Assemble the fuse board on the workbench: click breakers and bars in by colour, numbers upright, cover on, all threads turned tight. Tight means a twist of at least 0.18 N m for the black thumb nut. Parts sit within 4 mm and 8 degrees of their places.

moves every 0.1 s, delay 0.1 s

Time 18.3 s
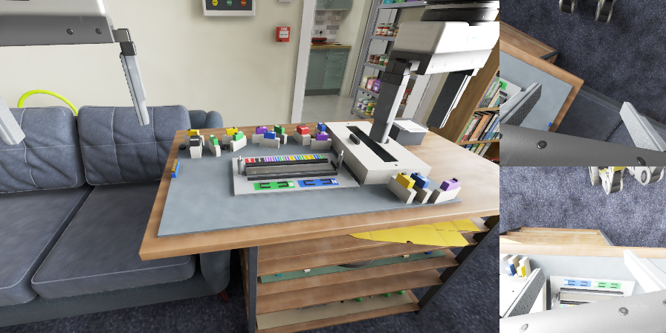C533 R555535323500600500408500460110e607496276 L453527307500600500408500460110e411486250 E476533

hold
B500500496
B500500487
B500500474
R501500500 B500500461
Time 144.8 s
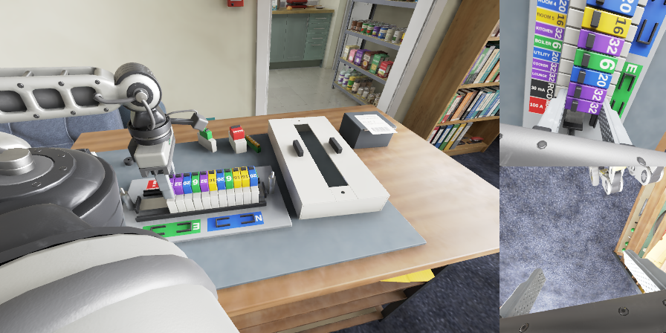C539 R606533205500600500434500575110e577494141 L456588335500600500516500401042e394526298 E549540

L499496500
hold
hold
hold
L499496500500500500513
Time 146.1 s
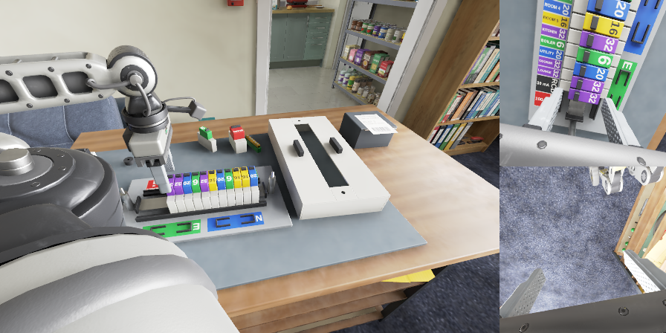C539 R606533205500600500434500575110e577494141 L456581335500600500516500401055e394525297 E549540

L502474517500495500500
L505484528500492500500
L506494539500488500500
L507503546500486500500
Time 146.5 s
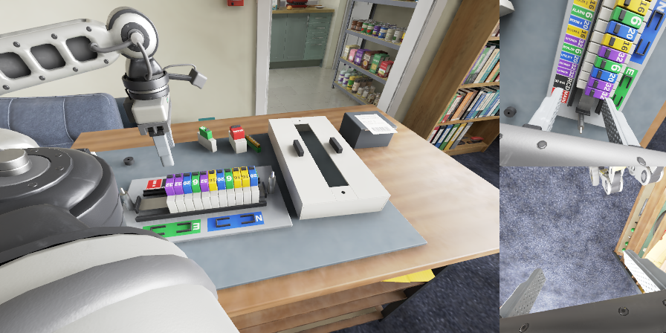C539 R606533205500600500434500575110e577494141 L457571345501600500526500403055e396527304 E549540

L507508550500485500500
L508512552500485500503
L508514552500485501500
L507515552501485501500
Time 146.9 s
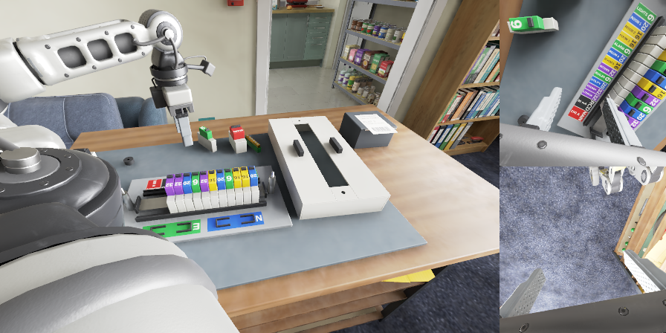C539 R606533205500600500434500575110e577494141 L460574363501600499544499410058e405528318 E549540

L507515552501485500500
L507514548501486500500
L506512541501488500500
L504509531501491501500
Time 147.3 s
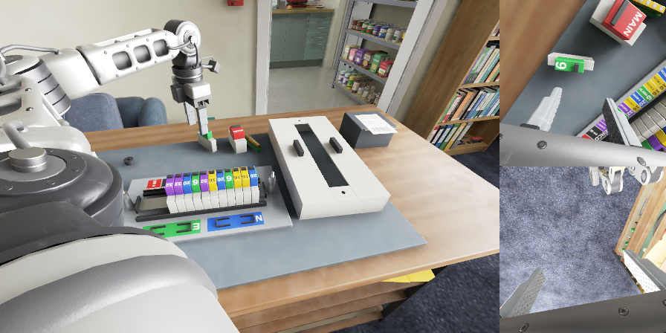C539 R606533205500600500434500575110e577494141 L463580386501600498564498423058e416533330 E549540

L503506521501494501500
L502503513501496500500
hold
hold
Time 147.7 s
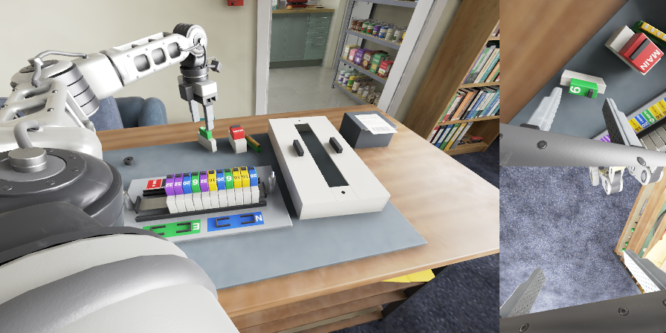C539 R606533205500600500434500575110e577494141 L464583394500600499570499429058e424536336 E549540

L500500500
hold
L500504500
L500509500501501500500
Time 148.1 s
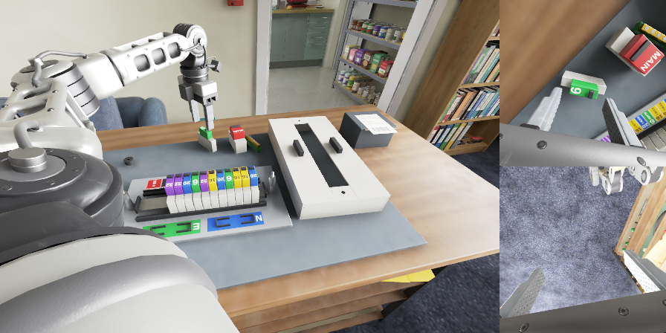C539 R606533205500600500434500575110e577494141 L464583395500600499570499429058e424536336 E549540

L500514500
L500518500
L501518500501501501500
L501515500
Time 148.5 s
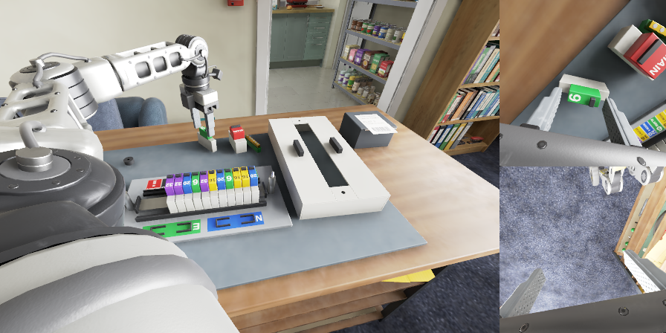C539 R606533205500600500434500575110e577494141 L464589395500600500570500428058e423536335 E549540

L500509500500500500500
hold
hold
L500500500500500500471
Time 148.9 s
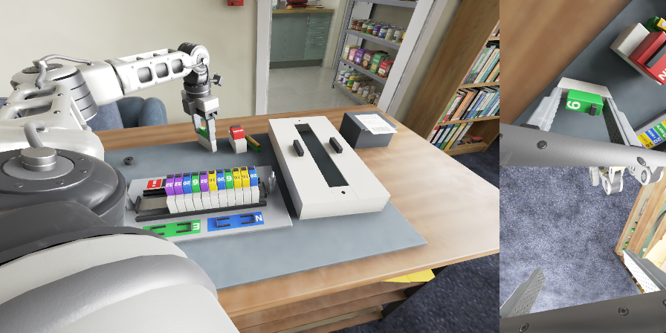C539 R606533205500600500434500575110e577494141 L464592395500600501569501428058e423537335 E549540

hold
hold
hold
L501499500500501500500
L501494499500503500500
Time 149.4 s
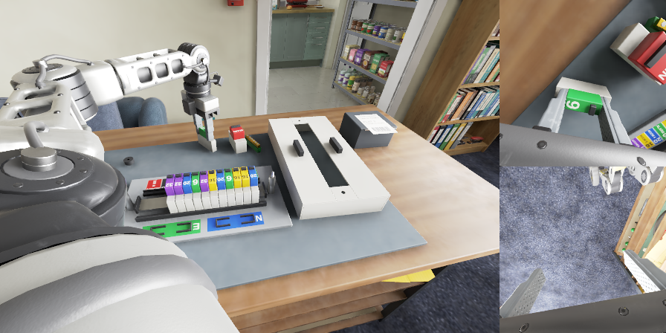C539 R606533205500600500434500575110e577494141 L464592395500600501569501428042e423537335 E549540

L502487497500505500500
L504482494500510500500
L507480493500516500500
L507482491500519500500
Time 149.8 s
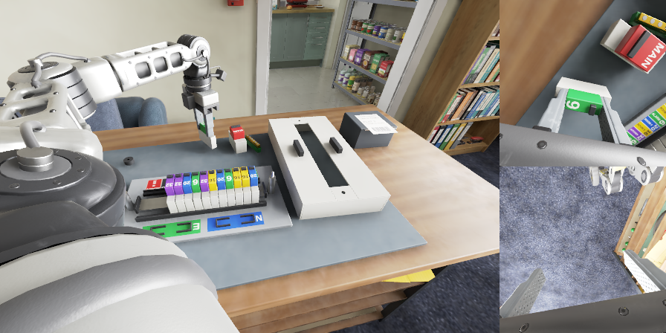C539 R606533205500600500434500575110e577494141 L466587393500600501560501420042e423536335 E549540

L507485490500520500500
L507486490500520500500
L508486491500519500500
L508486491500519500500
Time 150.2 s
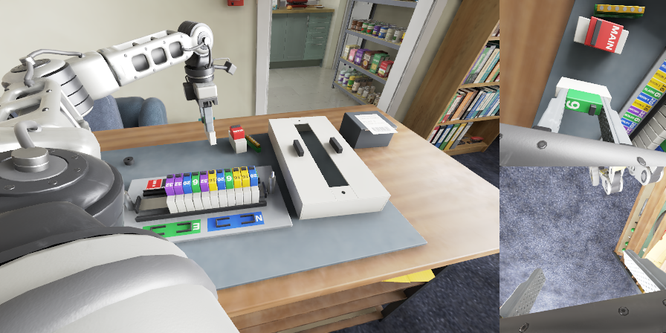C539 R606533205500600500434500575110e577494141 L469580389500600501535501406042e422535335 E549540

L508486491500520500500
L508487490499520500500
L508488490499519500500
L508490491500519500500
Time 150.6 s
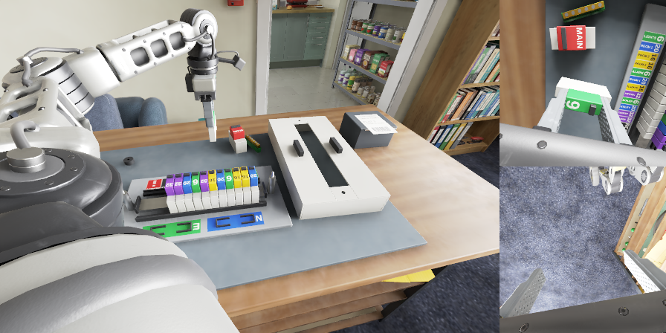C539 R606533205500600500434500575110e577494141 L472574385500600500506500400042e422535335 E549540

L507492491500519500500
L507494491500519500500
L508496490500519500500
L508497490500520500500
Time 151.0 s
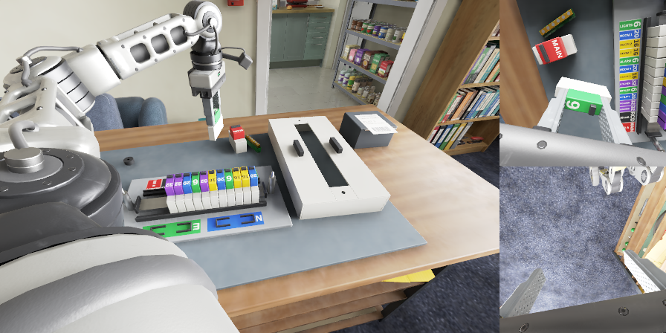C539 R606533205500600500434500575110e577494141 L476571381500600501478501403042e423534335 E549540

L508498491500520500500
L507498491500519500500
L507498491500519500500
L507499490500519500500
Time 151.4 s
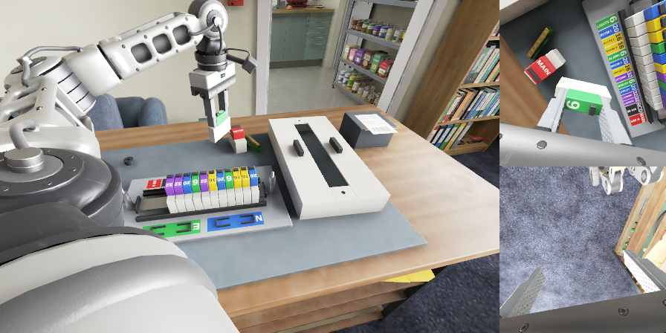C539 R606533205500600500434500575110e577494141 L479570377500600501450501413042e423534335 E549540

L508499490499519501500
L508499491499520501500
L508498491500520500500
L507498490500519500500
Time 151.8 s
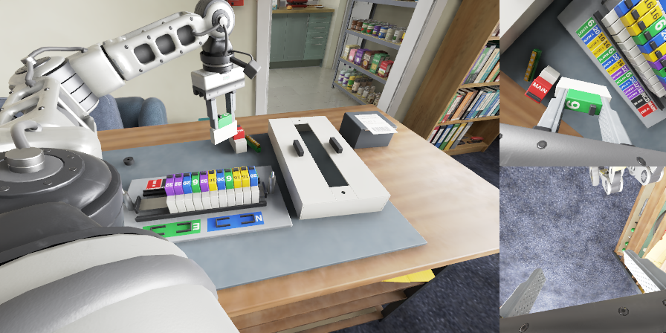C539 R606533205500600500434500575110e577494141 L482570373499600500427500431042e424535336 E549540

L507498490500519500500
L508499491500519500500
L508499491500519500500e502498502
L508498491500520500500e502498502
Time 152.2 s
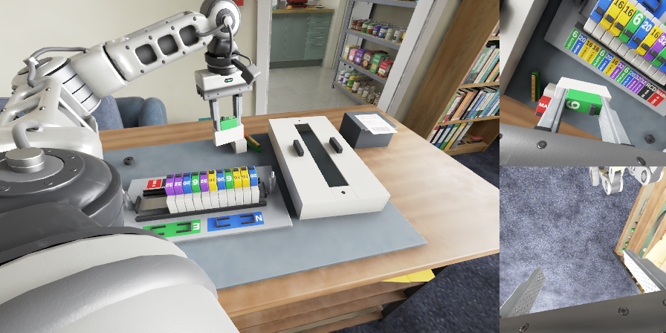C539 R606533205500600500434500575110e577494141 L485570369500600501411500455042e424535336 E549540

L507498491500520500500e502499502
L507499490500519500500e502500502
L508499490499519500500e503500503
L508498491499519500500e504501503
